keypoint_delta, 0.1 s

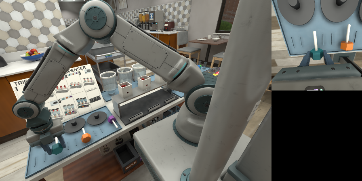R -368 445 324, 0 100 -1, 84 0 54, 42. Base. Camera 502, -4 50 86, 100 7 0

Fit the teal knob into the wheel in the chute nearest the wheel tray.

R547474513507501504494501495 B500500500
